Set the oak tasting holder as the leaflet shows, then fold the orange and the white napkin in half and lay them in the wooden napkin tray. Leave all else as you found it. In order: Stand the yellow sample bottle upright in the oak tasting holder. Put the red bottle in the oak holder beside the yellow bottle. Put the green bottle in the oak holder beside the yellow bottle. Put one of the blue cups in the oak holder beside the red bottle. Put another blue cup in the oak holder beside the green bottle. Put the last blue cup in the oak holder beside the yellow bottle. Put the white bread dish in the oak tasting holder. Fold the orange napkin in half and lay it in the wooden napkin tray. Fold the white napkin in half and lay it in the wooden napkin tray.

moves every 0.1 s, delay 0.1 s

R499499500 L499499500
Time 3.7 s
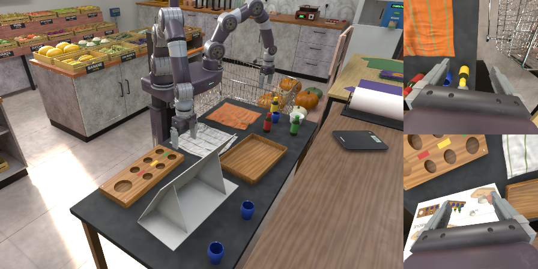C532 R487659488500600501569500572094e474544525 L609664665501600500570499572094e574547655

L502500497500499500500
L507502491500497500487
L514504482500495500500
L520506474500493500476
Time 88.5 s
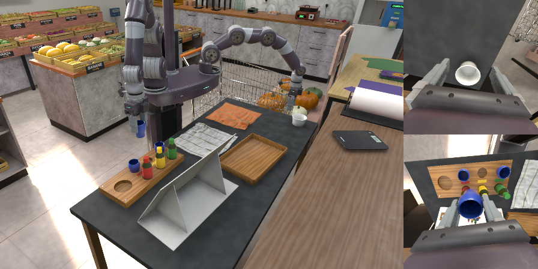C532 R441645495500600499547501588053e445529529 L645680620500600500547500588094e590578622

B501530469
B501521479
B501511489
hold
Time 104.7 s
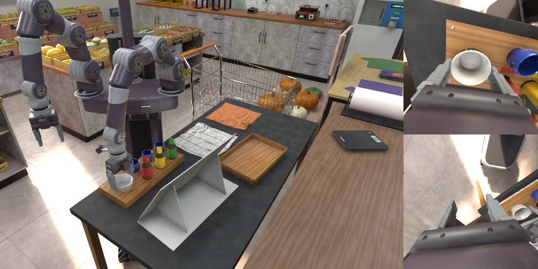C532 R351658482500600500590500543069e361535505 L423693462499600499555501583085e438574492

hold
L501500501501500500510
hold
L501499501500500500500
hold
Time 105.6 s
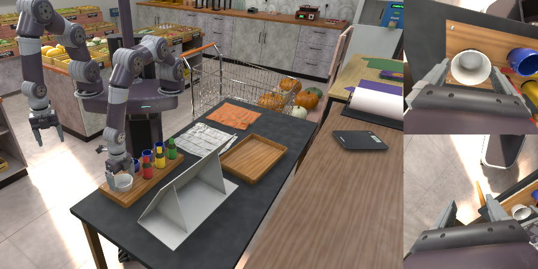C532 R351657482500600500590500543069e361535505 L423693462499600499555501583094e438574492

L501478501
L504466502500502500500
L509457504500505500500
L516457506500510500500
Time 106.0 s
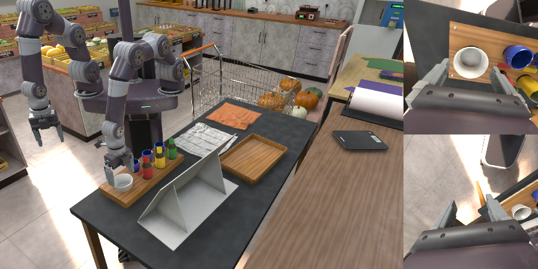C532 R351658482500600500590500543069e361535505 L423684462499600499556501583094e440567494

L524463508501515500493
L527473508501518500500
R502499501 L529482509501519500500
R508500501500504500500 L529488509501519500500
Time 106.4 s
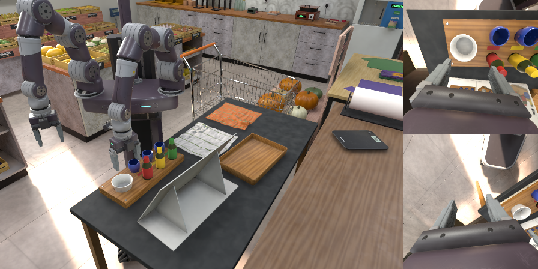C532 R351658482500600500590500543069e361535505 L432668465499600499572502570087e448553501

R517500502500508500500 L529491509500518499500
R528500502500512500500 L529492510500518499500
R537500503500516500500 L529492510500519500491
R542500503499518499500 L528492510500519500500
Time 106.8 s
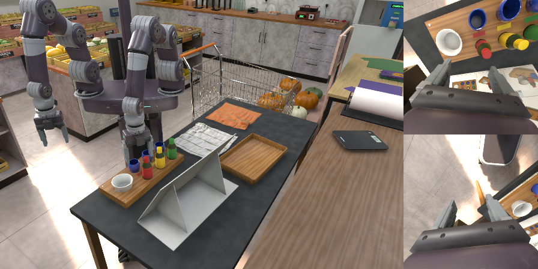C532 R358658482500600500594500533069e365535505 L444664468499600499588501547087e455548504

R543500503499519499493 L528492509500518499500
R544501503500519499500 L528492509501518499500
R544501503500519499500 L528492509501519500500
R544501503500519499500 L528492509500519500500
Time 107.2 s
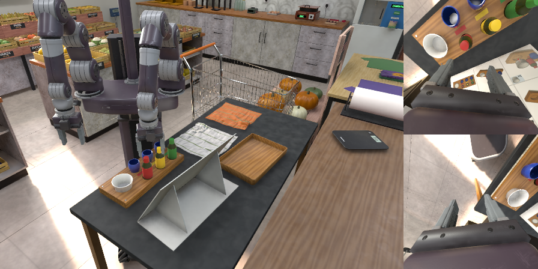C532 R376658483499600500600501506062e376534504 L456661472499600500598501521078e462544507

R544501503500519499500 L528492509500518500492
R544501503500519498500 L528492510500518499500
R544500503500520498500 L527491509500518499500
R544500503500520499500 L527492509500518499500
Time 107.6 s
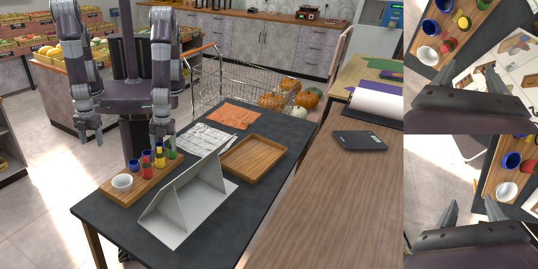C532 R394659484499600500598501478062e388535504 L468658475499600500600501493070e469541511

R544501503500519499492 L527492509500519500500
R543501503500519498500 L527492509500519500500
R543501503500519498500 L527492509500518499490
R543501503500519499500 L527492509500518499500
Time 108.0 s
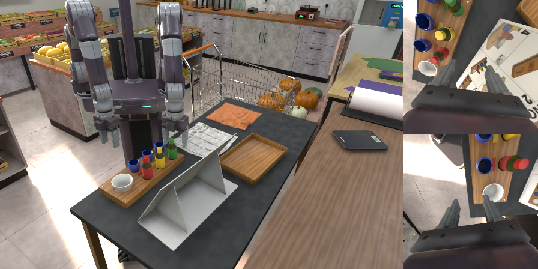C532 R413660484499600500587501450054e399537505 L480654478498600500594502466070e475539515

R544501503500519499500 L527492509500518500500
R543501503500519498500 L527492509500518500500
R543500503500520498500 L527492509500518499500
R543500503500520499500 L527491508500519499500
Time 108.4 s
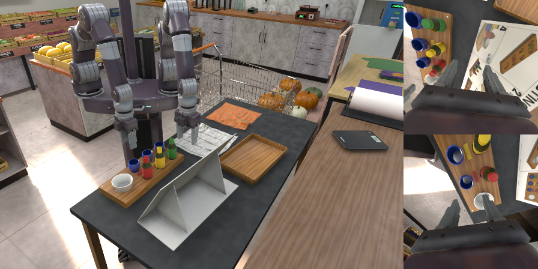C532 R431661485499600500570500428054e410541507 L492651482498600500581501442060e480537519

R542501503500519499488 L527491508500519499492
R542501502500519499500 L527492509500518499500
R542501502500519499500 L527492509500518499500
R543500502500519498500 L527491508500519500500
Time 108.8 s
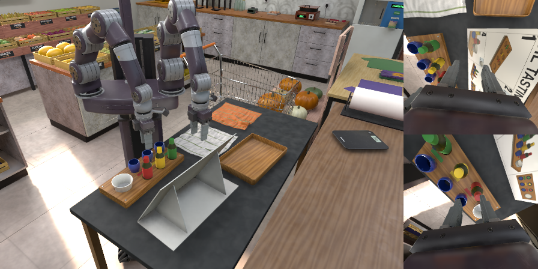C532 R450662485499600500546500411042e419546509 L504648485499600500562501422052e485535522

R542502503500519498500 L526491508500519500490
R538508503500518499500 L526492509500518499500
R533515502500516499500 L526492509500518499500
R520519501500510499500 L525492508500517499500
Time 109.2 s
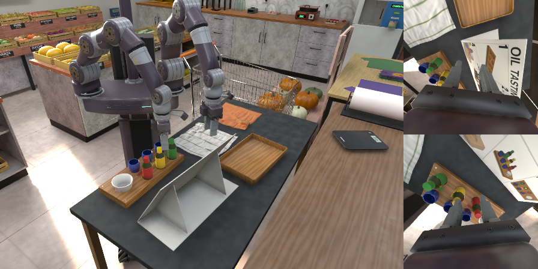C532 R468664486499600500520500402042e429553510 L516645489499600500538501407042e489535525

R507520500 L523493508500516500500
R500512500 L517494506500513500500
L511495504500508499500
L505497503500504499500
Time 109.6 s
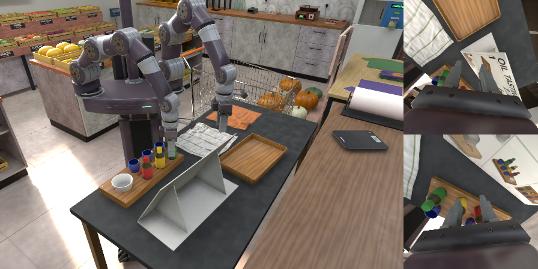C532 R473671486499600500511500401042e434560508 L527642492499600500515501401042e493535526

hold
hold
hold
hold
hold
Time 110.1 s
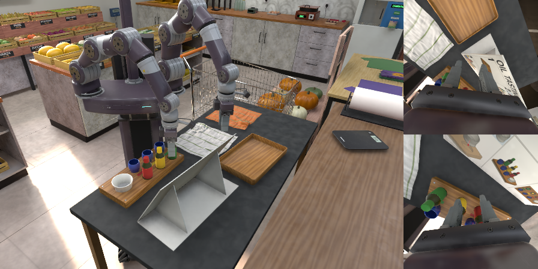C532 R473671486500600500511500401042e434560509 L528642492500600500511501401042e494535527

R498500501 L497498500
R497500500
R498499500
L498499501
hold
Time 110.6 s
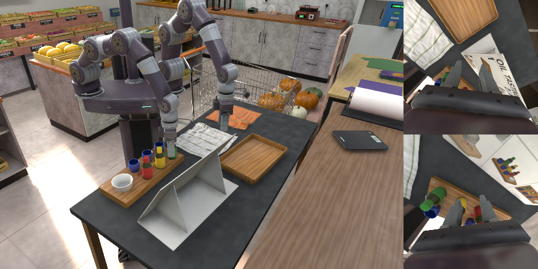C532 R473671486500600500511500401042e434560508 L528641492500600501512501401042e494535527

hold
B500502504
B500507513
B499514524
B498520534
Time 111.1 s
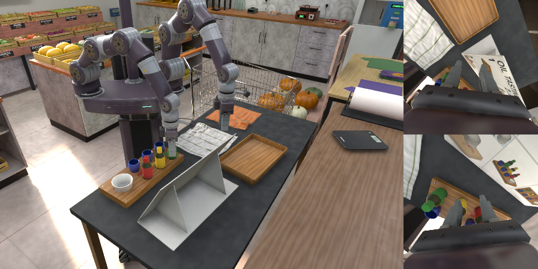C532 R475671487500600500513500401042e436560509 L529641494500600501513501401042e495535528

B498525543
B497530553
B496535561
B496538567
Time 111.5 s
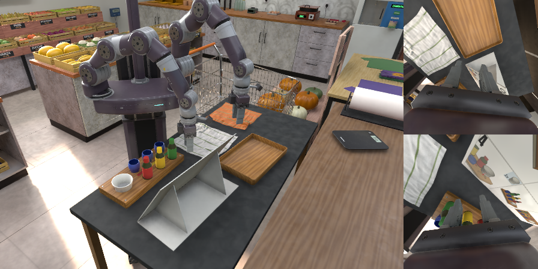C532 R494671497500600500525500403042e453560514 L548641510500600501526501403042e509535540

B496541572
B495544577
B495545579
B495545580
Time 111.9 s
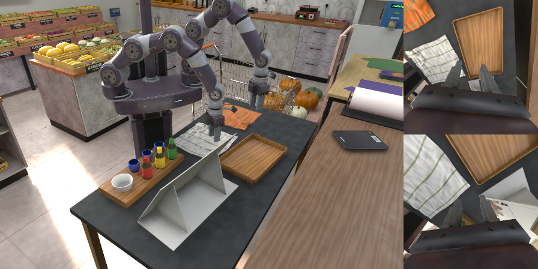C532 R524671519500600500545500411042e479560526 L573642543499600500546501411042e529535564

B494545579
B494544576
B495541573
B496538568
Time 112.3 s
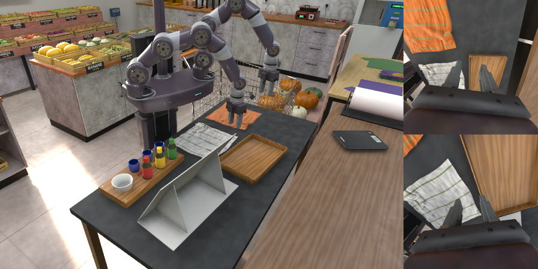C532 R550671550500600499565500424042e504560546 L592642586499600500565501424042e544535595

B497535562
B497531554
B498526545
B498520535
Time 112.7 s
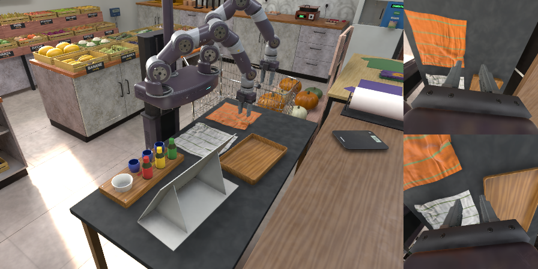C532 R565671578500600499578500438042e521560566 L599642621499600500578500438042e550535622

B499514525
B499508514
hold
hold
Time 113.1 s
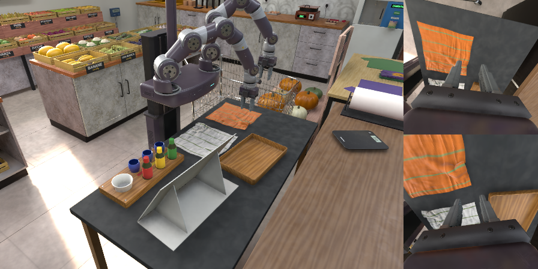C532 R569671591500600499583500444042e527560576 L600642637499600500583500445042e551535633

R503503504 L500508501 B500500500
R506509509500499500500 L502520504
R506521510 L504534506
R504529506 L504544506
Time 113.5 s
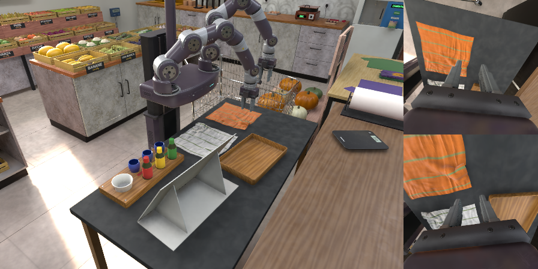C532 R570673593500600500583500445042e528563577 L600646637499600500583501445042e554537634

R501526501 L503549504
R498518499 L501550503
R497509499 L499549502
L499546501
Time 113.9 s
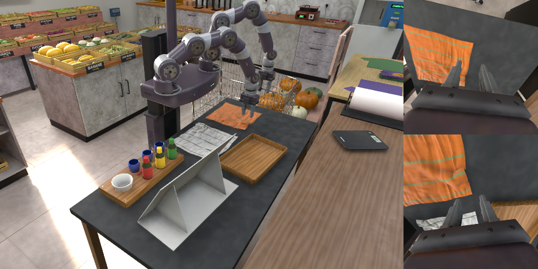C532 R572684594500600499583500445042e531571579 L603667640499600500583501445042e568549636

R499500500 L499536500
L498524500
L498511499
hold
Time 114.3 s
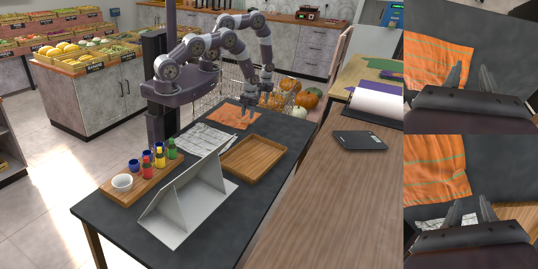C532 R572685595500600499583500445042e532572579 L603683640499600500583501445042e576562637

hold
L499498500500500499500
hold
L499499500
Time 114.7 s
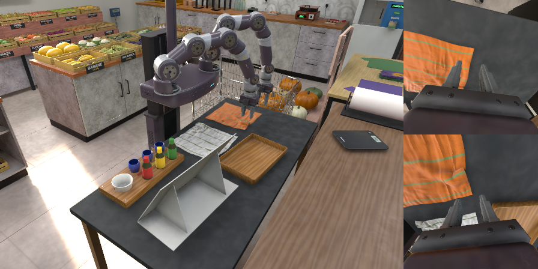C532 R572685594500600499583500445042e532572579 L603684640500600500583500445042e576562637

R498500500 L499501500
R497509500 L498509500
R495520501501501500500 L497520501
R494533502 L497533502500501500500
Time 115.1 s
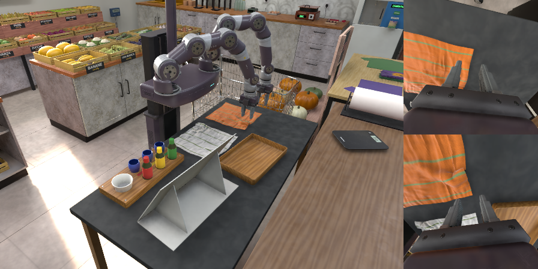C532 R571686595500600499583500445042e532573579 L602685640500600500583500445042e577564637

R494540502500502500500 L497540502
R495537501 L498536501501501499500
R496527500 L498526500
R497517500501500499500 L498516500
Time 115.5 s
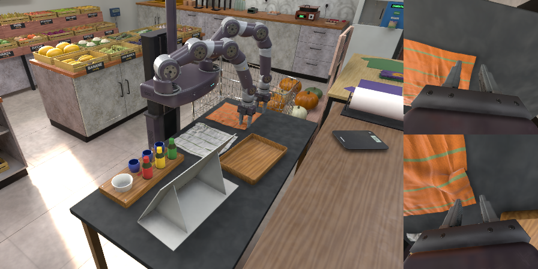C532 R570702595499600500582500443042e535586581 L602701641499600500583501444042e582577639

R498509500 L498508500
L499503500
hold
hold
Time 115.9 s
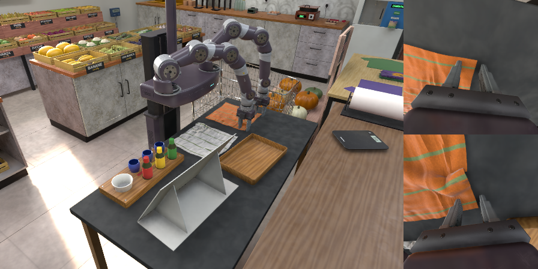C532 R569707595500600501582500443042e535590581 L602706641500600501582500443042e583581639

hold
R499501499 L499501500
R499502499 L499502500
R499502500500500500460 L499502500499500500460
R499502499499500500460 L499502500499500500460
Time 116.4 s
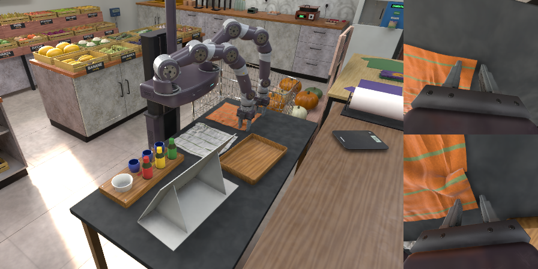C532 R569707595500600501582501443042e535590581 L602706641500600501583500443042e583582639

R500502499499500499469 L500502500500500500463
hold
hold
hold
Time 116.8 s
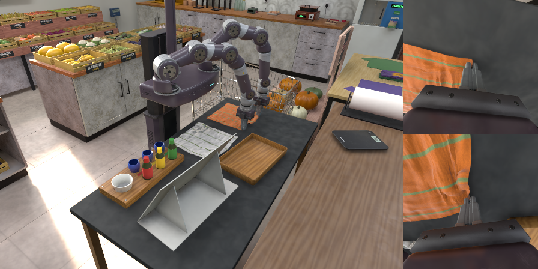C532 R569707596500600500582500443002e535590582 L601706642499600501583501444002e584582639

L501502498
R501500499 L501500498
R501499499
L501499498
hold
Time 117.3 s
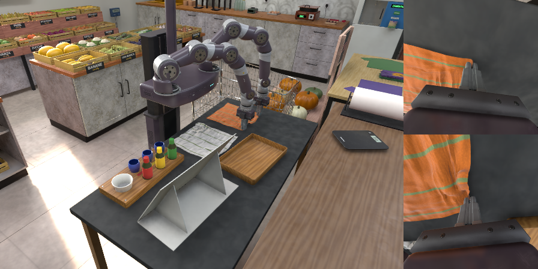C532 R569707596500600500582500443002e535590582 L601706641499600501583501444002e584582639

hold
hold
hold
hold
R498490499501500499500 L499490500500500499500
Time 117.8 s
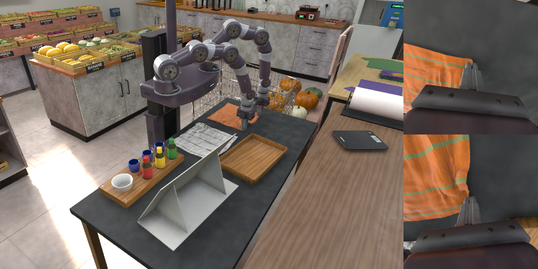C532 R569707595500600500582500443002e535590582 L602706641500600501582501443002e584581639

R497479499 L499479501500500498500
R496465499501500498500 L498466502500500497500
R495456499501499497500 L497455502500500497500
R495449500501499496500 L497449502501500496500
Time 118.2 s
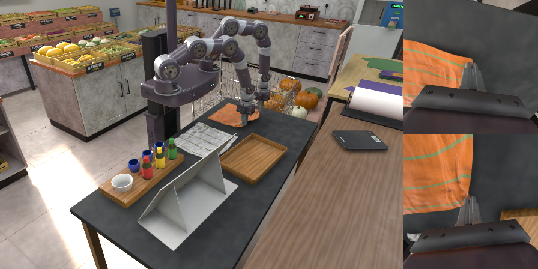C532 R569696595503600502582499443002e533581581 L602695642503600500582497443002e581574639

R496447500501500496500 L498447503501500496500
R496446500501500497500 L498446503501500497500
R496446500502500497500 L498446502501500497500
R496446500502500497500 L498447502500500496500
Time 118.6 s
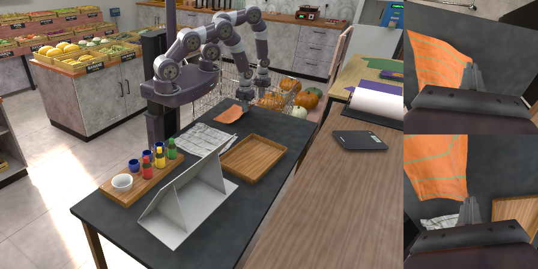C532 R567674595509600504582495443002e526562578 L601673643509600502582493443002e569554638

R496446499501500497500 L498446502500500496500
R496446500501500497500 L498446502501500497500
R496446500501500497500 L497446501501500497500
R497448495501500496500 L498447495500500496500
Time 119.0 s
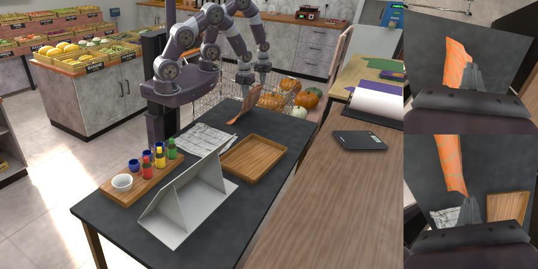C532 R566651595514599506582492443002e514545574 L600650644516599503581489443002e553538636

R498450487501501496500 L500451487500500496500
R500462472501501496500 L502462472499501496500
R503475459499501496500 L505474458498502496500
R505488451498502496500 L508487449496502497500
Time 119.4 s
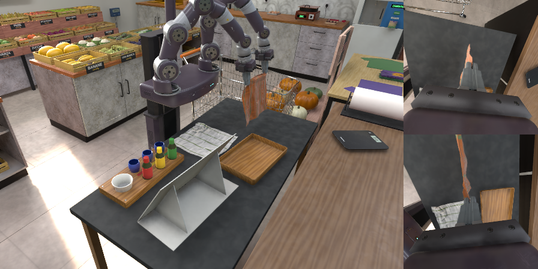C532 R566632587521597508581487442002e503534566 L600631635522598502580483443002e538529633

R506496448497502497500 L509495446495502497500
R506500447496502497500 L509499446495502497500
R505500447496502497500 L508500446495502498500
R504500447496502497500 L507500446494502498500
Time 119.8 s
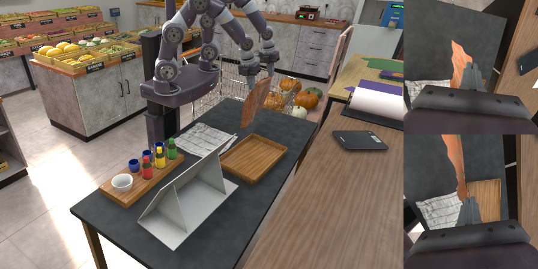C532 R568630565526597504578482440002e500531558 L604629613525597496578477441002e537529627

R504500447495502497500 L507500445494502498500
R504500447495502497500 L507499445495502498500
R505500447495502497500 L507499445495502499500
R505500447495502497500 L508500445495502499500
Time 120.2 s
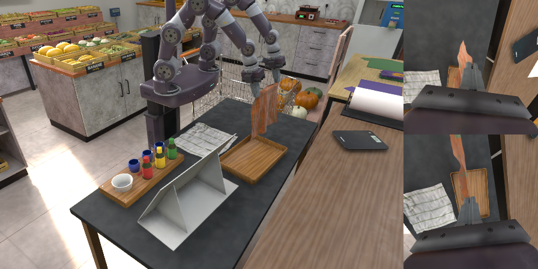C532 R571630543530596498576476440002e500531550 L607629590527596489576472441002e542531620

R505500447495502498500 L508500445495502498500
R504500447494503498500 L507500446495502499500
R504499447494503498500 L507499446495502499500
R504500448495502498500 L507499446495502499500
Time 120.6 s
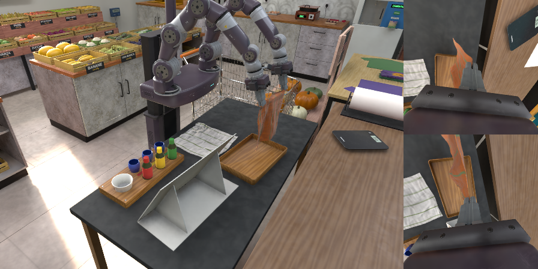C532 R573631520532594491573469439002e501533542 L611630566527595482574468441002e548535610

R505500448495502499500 L507500446495502499500
R505500447494502499500 L508500446495501499500
R505499447494502499500 L508500446495501499500
R505499450495502499500 L507500448496502499500
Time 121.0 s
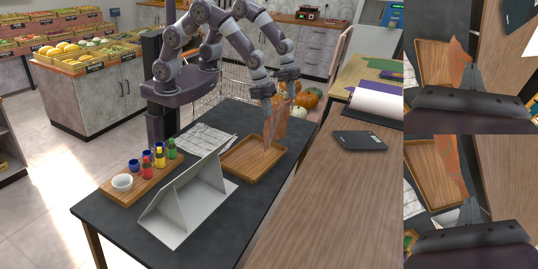C532 R575631498533593484571464440002e504536533 L614630543527593476572463441002e553541599

R504500455496502499500 L506500453496502499500
R503500465496502499500 L505500464
R502499477 L503499476498501499500
R501498489 L501499488
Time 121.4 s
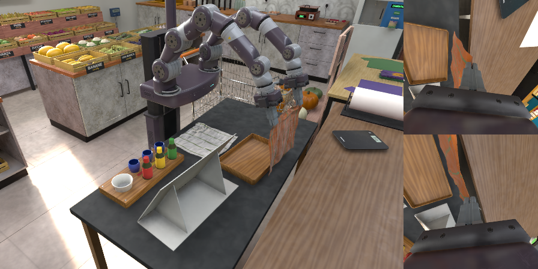C532 R577631480534592479569461439002e507541525 L616630525527592472571461441002e557549589

hold
hold
R499499502499500500500
hold
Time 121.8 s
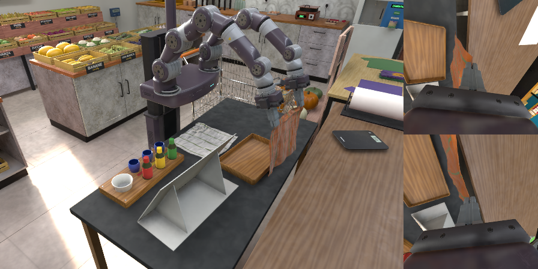C532 R577631478534592478569460440002e508542524 L616630523528592471570460441002e557551587

hold
hold
hold
L500499502
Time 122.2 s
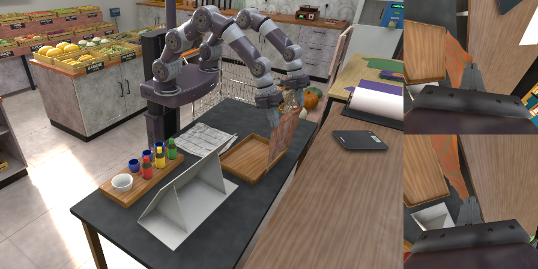C532 R577631478533592478569460440002e508542524 L617630523528592471571460441002e557551587

R500499502 L500499503
L500499503
hold
hold
